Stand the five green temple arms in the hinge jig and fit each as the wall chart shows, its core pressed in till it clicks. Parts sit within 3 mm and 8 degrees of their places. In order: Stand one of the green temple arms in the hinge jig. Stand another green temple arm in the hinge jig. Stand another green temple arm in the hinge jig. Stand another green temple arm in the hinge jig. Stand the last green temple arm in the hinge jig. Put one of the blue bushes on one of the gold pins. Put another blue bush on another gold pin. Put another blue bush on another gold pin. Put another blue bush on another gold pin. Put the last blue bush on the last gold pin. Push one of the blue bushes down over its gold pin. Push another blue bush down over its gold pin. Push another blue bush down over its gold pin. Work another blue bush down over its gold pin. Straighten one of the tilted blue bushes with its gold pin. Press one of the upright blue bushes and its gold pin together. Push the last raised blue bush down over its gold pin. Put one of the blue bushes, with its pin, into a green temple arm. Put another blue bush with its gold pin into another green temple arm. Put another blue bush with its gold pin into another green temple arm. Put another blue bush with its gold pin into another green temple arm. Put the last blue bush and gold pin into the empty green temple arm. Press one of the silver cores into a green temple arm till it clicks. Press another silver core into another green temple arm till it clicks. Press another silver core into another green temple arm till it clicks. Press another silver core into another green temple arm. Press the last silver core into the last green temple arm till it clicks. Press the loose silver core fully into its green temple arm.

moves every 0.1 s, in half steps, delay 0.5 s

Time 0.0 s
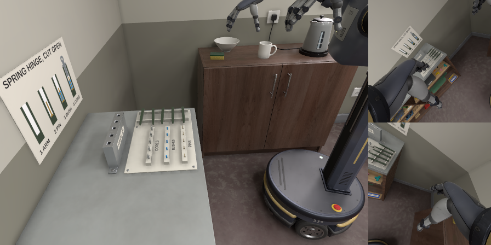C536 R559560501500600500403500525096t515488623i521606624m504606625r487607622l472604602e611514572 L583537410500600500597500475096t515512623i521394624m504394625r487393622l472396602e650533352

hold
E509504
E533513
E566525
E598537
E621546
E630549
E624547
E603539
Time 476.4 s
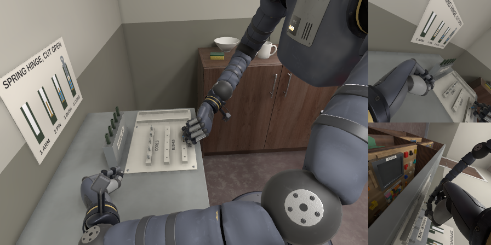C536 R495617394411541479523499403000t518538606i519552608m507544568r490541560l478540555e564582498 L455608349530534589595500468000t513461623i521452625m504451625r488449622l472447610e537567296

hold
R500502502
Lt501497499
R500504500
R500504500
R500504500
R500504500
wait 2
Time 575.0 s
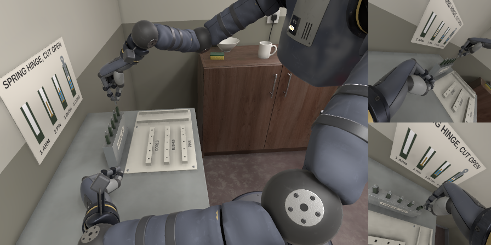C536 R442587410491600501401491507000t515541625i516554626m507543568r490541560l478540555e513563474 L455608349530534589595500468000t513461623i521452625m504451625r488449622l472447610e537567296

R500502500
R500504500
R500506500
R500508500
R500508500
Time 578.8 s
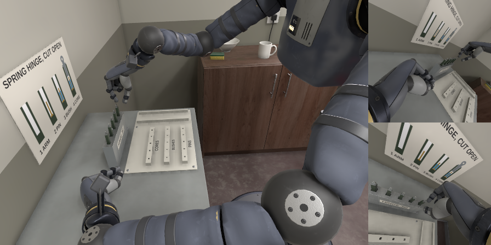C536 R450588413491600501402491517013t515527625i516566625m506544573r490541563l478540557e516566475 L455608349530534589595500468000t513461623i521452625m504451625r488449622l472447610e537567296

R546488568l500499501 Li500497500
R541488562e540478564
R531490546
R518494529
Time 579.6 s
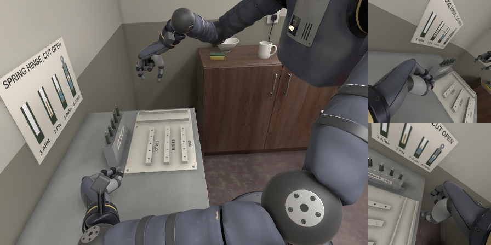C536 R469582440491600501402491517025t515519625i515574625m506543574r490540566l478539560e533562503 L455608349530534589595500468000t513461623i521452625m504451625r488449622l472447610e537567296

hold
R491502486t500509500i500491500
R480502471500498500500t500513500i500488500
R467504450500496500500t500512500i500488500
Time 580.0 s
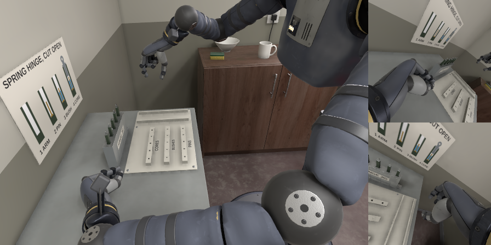C536 R470582441491600501402491517025t515519625i515574625m506543574r490540566l478539560e534561505 L455608349530534589595500468000t513461623i521452625m504451625r488449622l472447610e537567296

R456506432500494500500t501505499i501495499l500500499
R450506421500494500500t500501500i500497500
R447506417500494500500t501504499i501495499
R447506417500492502500t501511497i502488497m500500497r500500497l501501498
R448506421500492502500t500502499i500498499m500501500r500499500l501500500e458492430
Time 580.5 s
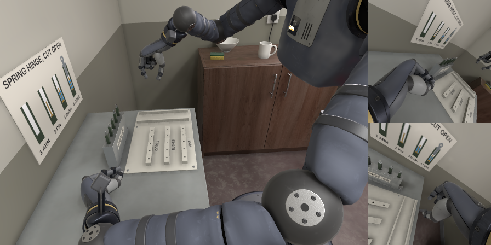C536 R466583435491600501402491515008t515530625i515564626m506543574r490540566l478539560e530563498 L455608349530534589595500468000t513461623i521452625m504451625r488449622l472447610e537567296

R450508429500494500500t499497501i499504501m500500501r500500501e464488436
R455510438e473492441 Li501497500
R464514456498498502500
R474516471
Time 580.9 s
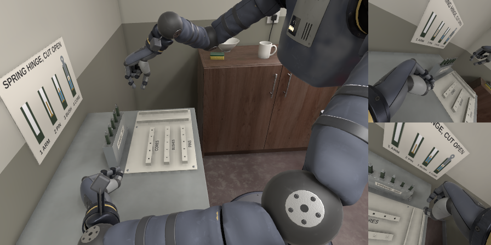C536 R455584419492600501401492511002t516534624i516558625m506543574r490540566l478539559e519565481 L455608349530534589595500468000t513461623i521452625m504451625r488449622l472447610e537567296

R483518485
R492518494
R498518498
R500516500500500500500
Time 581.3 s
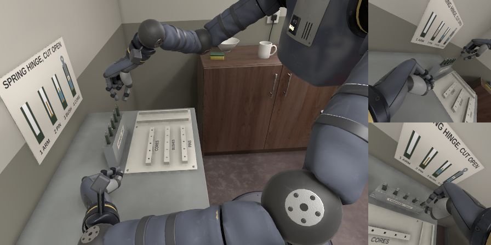C536 R445586404492600501401492507003t515534624i516559625m506544574r490540566l479539559e512563469 L455608349530534589595500468000t513461623i521452625m504451625r488449622l472447610e537567296

R500512500
R500506500
Li500498500
hold
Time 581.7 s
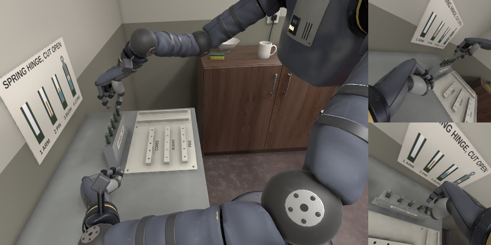C536 R442591401491600500401491507003t515533624i516559625m506544574r490540566l479539559e512564466 L455608349530534589595500468000t513461623i521452625m504451625r488449622l472447610e537567296

hold
hold
hold
R502502502
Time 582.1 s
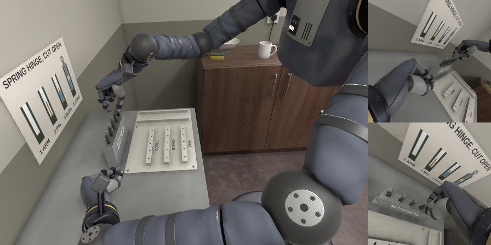C536 R441592401491600500401491507003t515533624i516559625m506544574r490540566l479539559e513565466 L455608349530534589595500468000t513461623i521452625m504451625r488449622l472447610e537567296

R502502504t500504500i500497500
Rt500505500
Rt500505500i500496500
Rt500505500i500496500
Rt500504500i500496500
Rt500505500i500496500
Rt501503499i501497499
Rt501505498i501495498m500500497r500500497l500501498
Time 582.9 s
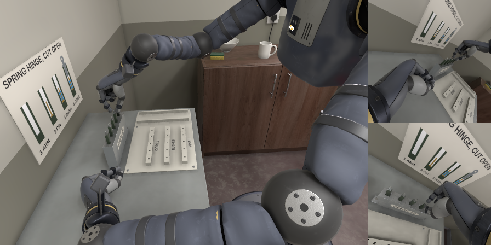C536 R442593401491600500401491507000t515537624i516557625m506544574r490540566l479539559e513565467 L455608349530534589595500468000t513461623i521452625m504451625r488449622l472447610e537567296

Rl500500497
Rt501507498i501493498m500500497r500500497
Rm500500497r500500497l500500498
Rm500500497r500500497l501501498
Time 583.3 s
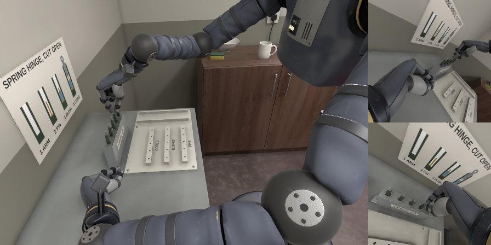C536 R442593401491600500401491507000t515540625i516554626m506544574r490540566l479539559e513565466 L455608349530534589595500468000t513461623i521452625m504451625r488449622l472447610e537567296

hold
Rm500500497r500501498l500501498
R500500500500508500500
R500500500500516500500
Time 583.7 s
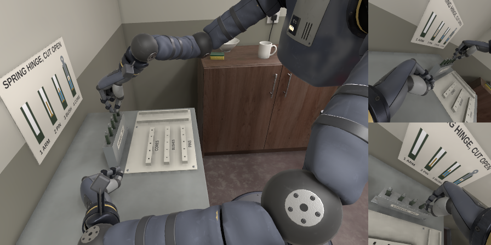C536 R442593401491600501401491507000t515540624i517554626m506544571r490540563l479539556e513565466 L455608349530534589595500468000t513461623i521452625m504451625r488449622l472447610e537567296

R500500500500518500500
R500500500500518500500
R500500500500518500500
R500500500500516500500
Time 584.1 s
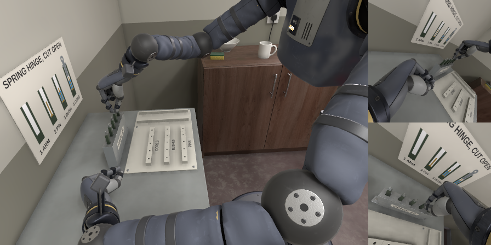C536 R442593401491600501401491508000t515540625i517553626m506544567r490541560l479540554e513565466 L455608349530534589595500468000t513461623i521452625m504451625r488449622l472447610e537567296

R500500500500510500500
R500500500
hold
hold
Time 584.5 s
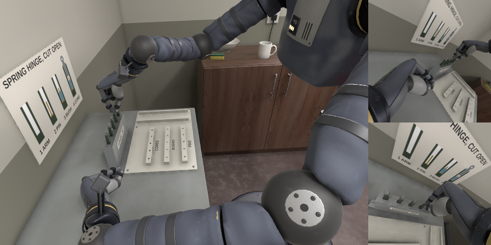C536 R442593401492600502403491521000t515540625i517553626m506544566r490541559l479540553e512566462 L455608349530534589595500468000t513461623i521452625m504451625r488449622l472447610e537567296

hold
R500500500500508500500t502509497i501493497r500501499
R500500500500516500500m500501499l500501499
R500500500500518500500r500501499
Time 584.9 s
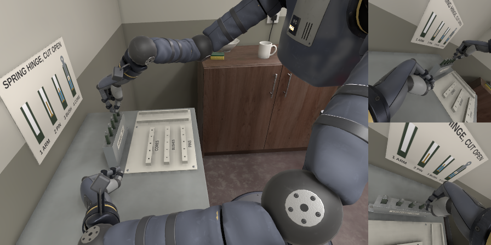C536 R442593401492600502404491527000t514540625i517553626m506544566r490541559l479540553e512566460 L455608349530534589595500468000t513461623i521452625m504451625r488449622l472447610e537567296

R500498500500518500500 Li501497500
R500498500500514500500t503509498m500500499r500500499
R500500500500510500500
Li500497500
hold
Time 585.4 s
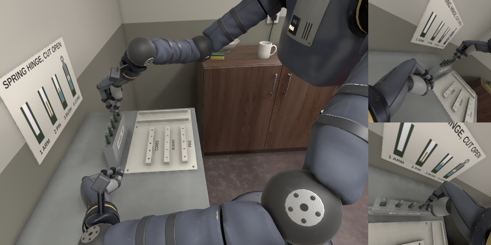C536 R442593401492600503407491536000t514540624i517553625m506545566r490542558l478541553e512566457 L455608349530534589595500468000t513461623i521452625m504451625r488449622l472447610e537567296

R500500500
hold
hold
R500500500500494500500t505509497i501493498e497494510
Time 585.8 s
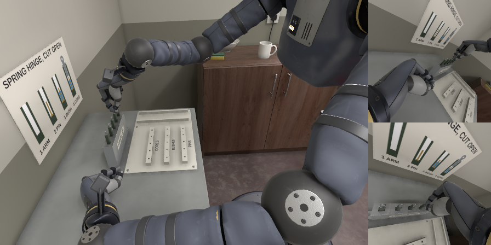C536 R442593401492600503410492543000t514540625i517553625m506545565r490542558l478541552e512566455 L455608349530534589595500468000t513461623i521452625m504451625r488449622l472447610e537567296

R500500500500486500500
R500500502500480500500
R500500500500478500500t503507498i501494498
Rt500502499i500498499
R500500500500496500500t499499500i500501500
Rt500498500i500502500
Rt500497500i500503500
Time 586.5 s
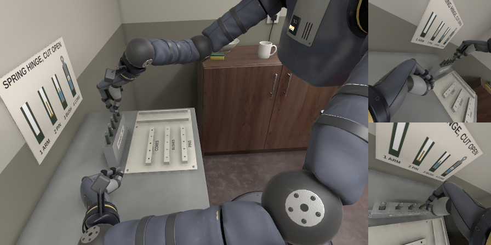C536 R442593401492600503407492537000t514540625i516554626m506545565r490542558l478541552e512565458 L455608349530534589595500468000t513461623i521452625m504451625r488449622l472447610e537567296

Rt500496500i499505500
Rt501495500i499505500m500499503r500498503l500498502
Rm500498504r500497504l500499504
Rm500500503r500499506
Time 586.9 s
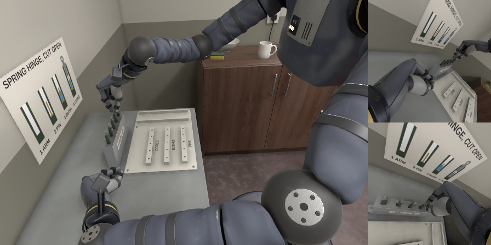C536 R442593401492600502405491529000t514539625i516555626m506545565r490542558l478541552e512565460 L455608349530534589595500468000t513461623i521452625m504451625r488449622l472447610e537567296

Rm500500502l500500503
Rm500500502r500501503 Li500498500
Rm500500502r500500502l500500502
R500498500m500500502
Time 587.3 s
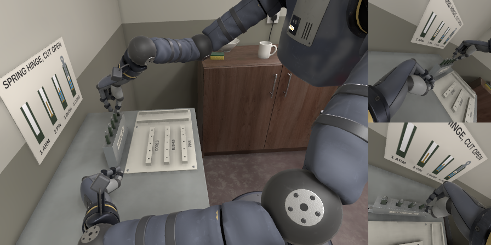C536 R442593401492600502405491529003t514534625i516559626m506544567r490541559l478540554e512565460 L455608349530534589595500468000t513461623i521452625m504451625r488449622l472447610e537567296

R502492500m500500502l501499502
R506488502m500500502
R520482505m500500502
R535480512t500497500i499503500m500500502
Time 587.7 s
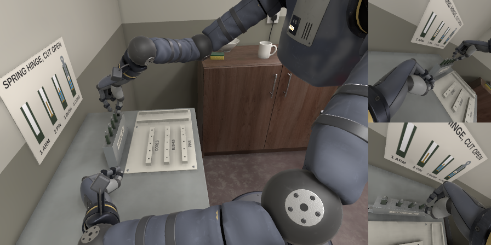C536 R442593401492600502405491529004t515533625i516561626m506543570r490540565l478540558e512565460 L455608349530534589595500468000t513461623i521452625m504451625r488449622l472447610e537567296

R548482533t500488500i499512500
R555484553t500487500i499513500
R552486571i500510500
R549488583e533500582
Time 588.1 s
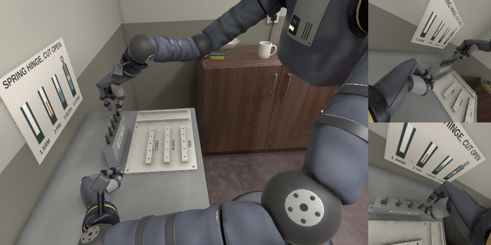C536 R445589402492600502405491529004t515533625i516561626m507543573r490540566l479539560e512565461 L455608349530534589595500468000t513461623i521452625m504451625r488449622l472447610e537567296

R547488590i500501500e537494588
R545488588
R543488584 Li501497500
R540488578
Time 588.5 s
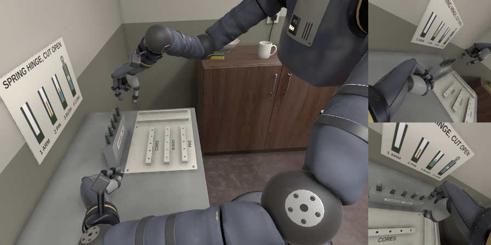C536 R455586412491600502405491529023t515521625i515573626m507543574r490540566l479539560e517568472 L455608349530534589595500468000t513461623i521452625m504451625r488449622l472447610e537567296

R531490558
R520494537
R509498518
hold
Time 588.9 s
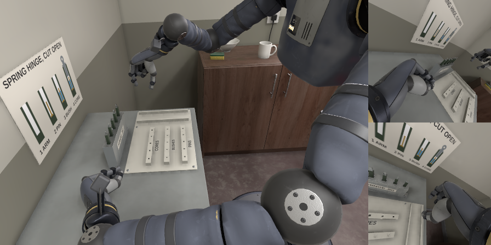C536 R465584432491600502405491529025t515519625i515574626m507543574r490540566l479539560e527567491 L455608349530534589595500468000t513461623i521452625m504451625r488449622l472447610e537567296

hold
hold
hold
L504496496
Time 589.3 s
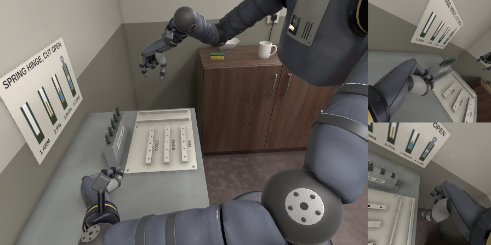C536 R470582441491600502405491529025t515519625i515574626m507543574r490540566l479539560e533565500 L455608349530534589595500468000t513461623i522452625m504451625r488449622l472447610e537567296

L507494490t501504500i501491502m500494501r499494501l499495500
L513490479t501515501i502481502m499482502r500488500l499485501
L519484473t501521501i501476502m500479501r500478500l501483500
L520480467i499480498m501485499l501486500
L522478465m501491499l501491499
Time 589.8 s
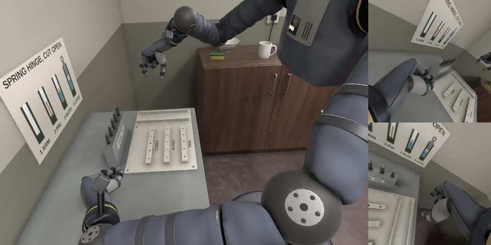C536 R470582441492600502405491529025t515519625i515574626m507543574r490540566l479539560e533565500 L455607349530534589595500468000t513461623i522452625m504451625r488449622l472447610e537567295

L524478465r500496499l500493499
L524478467l500496499
L522480469
L518484471t501499500i500501500
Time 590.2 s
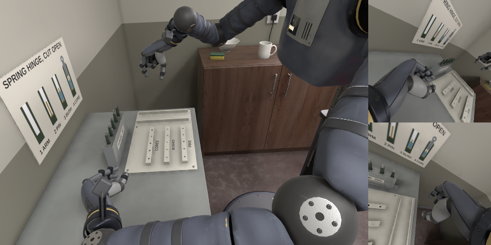C536 R470582441492600502405491529025t515519625i515574626m507543574r490540566l479539560e533565500 L458605344530534589595500468030t514477624i523432627m503432626r487432622l472431610e542566290

L513486477
L509492485
L506496494
hold
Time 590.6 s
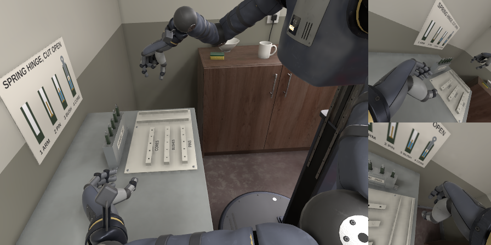C536 R470582441492600502405491529025t515519625i515574626m507543574r490540566l479539560e533565500 L464600336530535589595500468042t514482624i521424625m504426625r487425621l472423609e548564283

hold
hold
hold
hold
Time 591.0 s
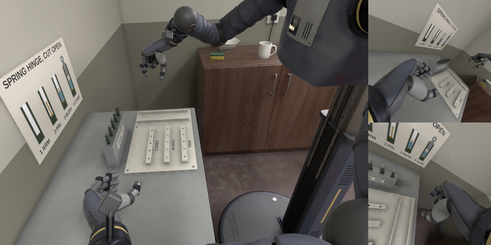C536 R470582441492600502405491529025t515519625i515574626m507543574r490540566l479539560e533565500 L466598332530534589595500468040t515481624i521425625m504426625r487425621l472423609e550563281

hold
hold
hold
hold
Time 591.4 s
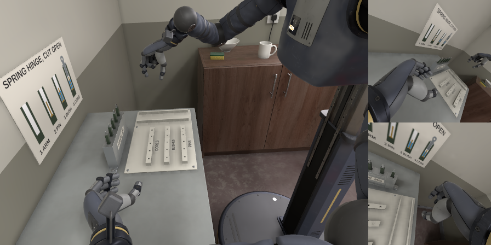C536 R470582441492600502405491529025t515519625i515574626m507543574r490540566l479539560e533565500 L466598332530534589595500468040t515481624i521425625m504426625r487425621l472423609e550563281

hold
hold
hold
hold
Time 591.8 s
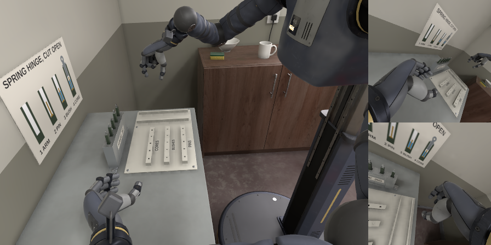C536 R470582441492600502405491529025t515519625i515574626m507543574r490540566l479539560e533565500 L466598332530534589595500468040t515481624i521425625m504426625r487425621l472423609e550563281

done
